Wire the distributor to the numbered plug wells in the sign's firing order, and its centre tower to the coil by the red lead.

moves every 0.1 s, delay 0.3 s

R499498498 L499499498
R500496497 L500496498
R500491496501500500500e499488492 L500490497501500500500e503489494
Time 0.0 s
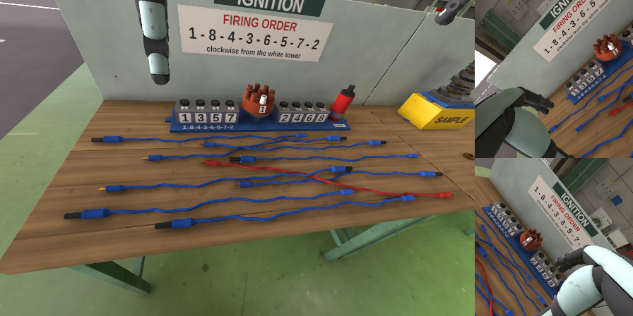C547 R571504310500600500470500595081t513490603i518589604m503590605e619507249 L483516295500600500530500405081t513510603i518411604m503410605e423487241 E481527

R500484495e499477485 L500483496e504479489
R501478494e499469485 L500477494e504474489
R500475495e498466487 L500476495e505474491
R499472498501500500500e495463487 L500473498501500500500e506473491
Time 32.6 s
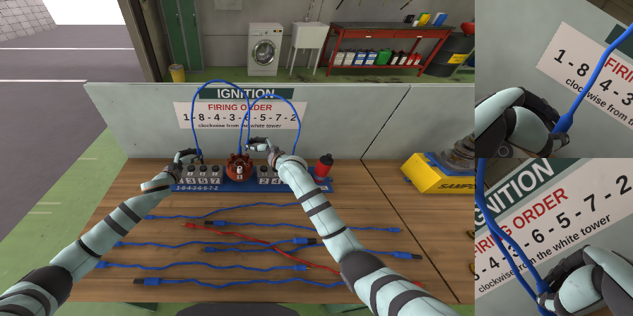C545 R510609377409520535536500593010t513526604i518549605m504549605e570615274 L462616370582519553554500416009t513470604i518448604m504448605e402610263 E500538

hold
hold
hold
hold
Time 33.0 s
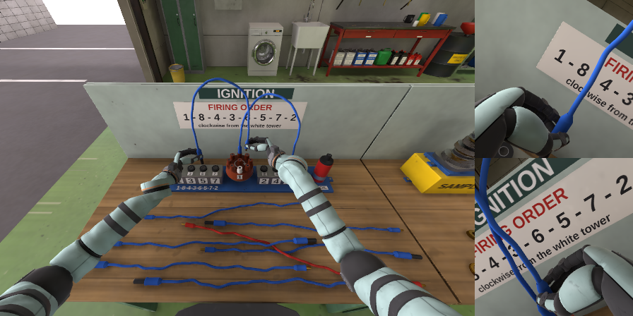C545 R510609377409520535536500593010t513526604i518549605m504549605e570615274 L462616370582519553554500416009t513470604i518448604m504448605e402610263 E500538

hold
R501502499501500498500 L502502499501500503500
R502505500501500495500 L502505499502500505500
R502506500501500495500 L502506499502500505500
R501505500501500497500 L501506499501500504500
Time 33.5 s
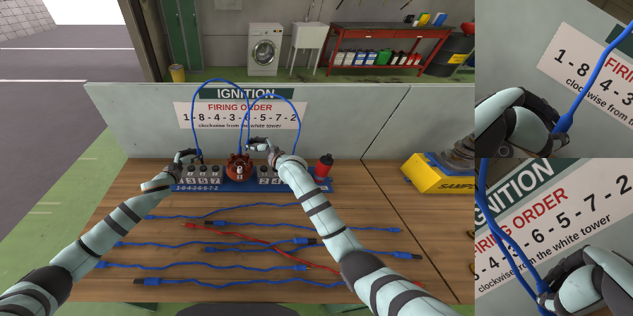C545 R510609377409521536536500593010t513526604i518549605m504549605e570615274 L462616370582520553554501416009t513470604i518448604m503449605e402610263 E500538

R501506499 L501506499
R500506499 L501507499
R500506499 L501509499
R500506499 L500509499
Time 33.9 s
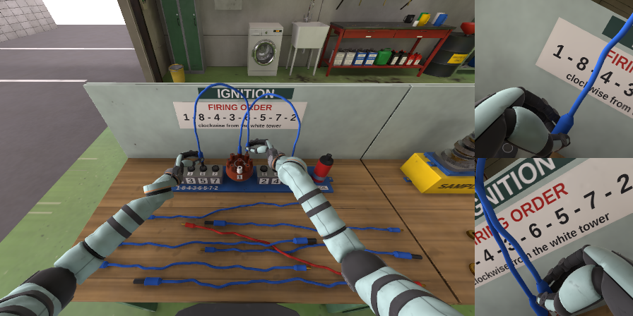C545 R510612378410525536536496593010t513526604i518549605m504549605e570615274 L463620370581524554554506416011t513472605i518448605m503448605e403612263 E500538

L500505499
hold
Rt500513496i499492497m500494497
Rt500515495i499491497
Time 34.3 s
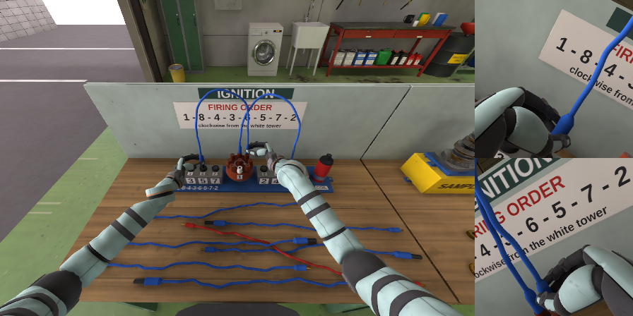C545 R510616378410525536536496593010t514526605i518549606m504549605e571615274 L463625370581524554554506416012t513473605i518448605m503448605e406614262 E500538

R500500499t501521492i498487495m500492496 L500499499t501478492i499511497m500509496
R500504498t503534482i498478489m501487493 L500502499t503465482i499520491m501514493
R500508498t506543472i498470482m501483490 L501505499500500499500t506456471i499528485m501518490
R500510498500500499500t505542472 L501506499
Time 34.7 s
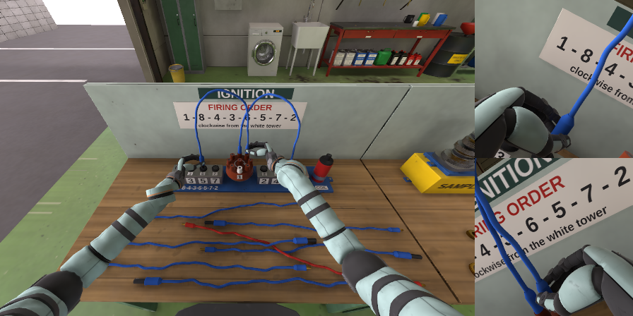C545 R510616378410525536536496593010t514526604i518549605m503549605e571615274 L463625370581524554554506416013t513473605i518447605m503448605e406614262 E500538

R499509499m500482490 L500507499499500499500m500519490
Ri498469481m500482490 Lt505457471
Li499529484m500520489
Rt505541472m501484492
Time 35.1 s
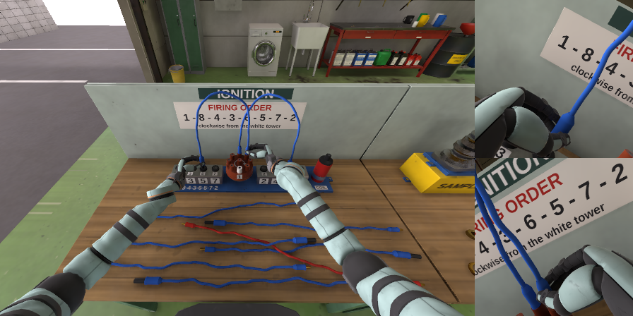C545 R510618378410525536536495593007t515529604i518549606m504548605e571616274 L463626370581523554554505416011t513471605i518447605m504447605e407615262 E500538

L501502500
hold
hold
R498505499
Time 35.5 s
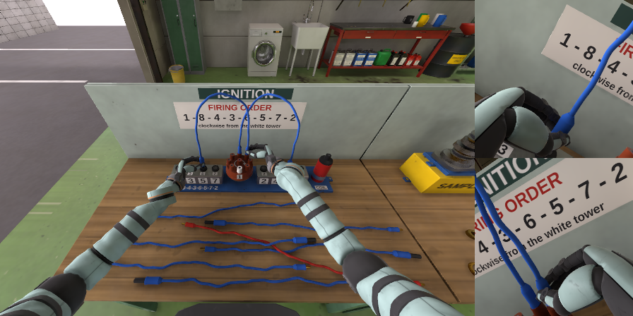C545 R510618379410525536536495593007t516529604i518549606m505548605e571615274 L463627370581523554554505416011t513471605i518448605m505447605e408615262 E500538

R498506499
R497508499500500499500
R496510498500500498500
R496512498
R497512498 L501502500
R496509497 L501504500
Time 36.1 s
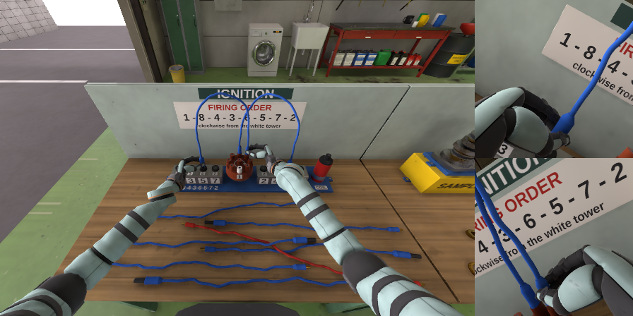C545 R510618379410525537537494593007t517529604i518550606m506549605e571616274 L463627370581523554554505416011t513471605i518448605m505447605e408615262 E500538

L501506500
R496509498 L501508499
L501512499499500500500
R497505500 L501515500t506457469m499518491
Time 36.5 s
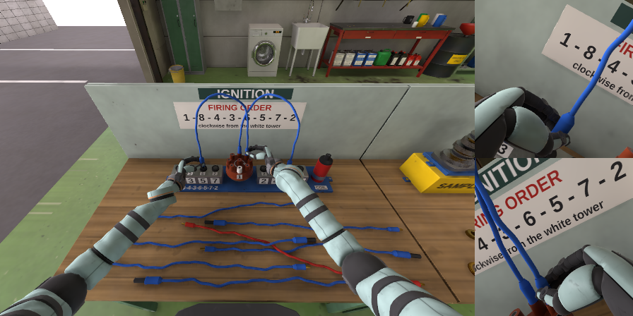C545 R510620378411525537537493593007t518530603i519550606m506550605e570616274 L463627370581522554554505416011t513471604i518447605m505447605e408616262 E500538

R498501500498499498500 L501517499
R498499501 L502518499
R498498501 L502512499
R498498500 L502509498
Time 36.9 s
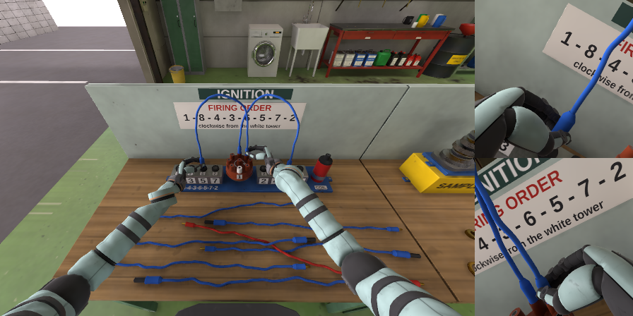C545 R510620379411525537537493593007t517530603i519551606m506550605e570616275 L463629371582521554554505416011t516471604i518447605m506447605e409617262 E500538

L502508498
R498498500 L501504498
R498497500 L501500499
R498496500 L501497499
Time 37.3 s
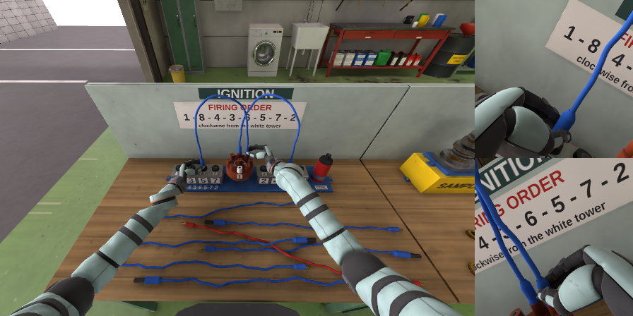C545 R510619378411527537536493593007t516530603i518550606m506550605e570616274 L463632370582522554554505416011t516470604i519446605m507446605e411618261 E500538

L500496499
R498496500500500501500 L500496499
L500497499500500499500
hold
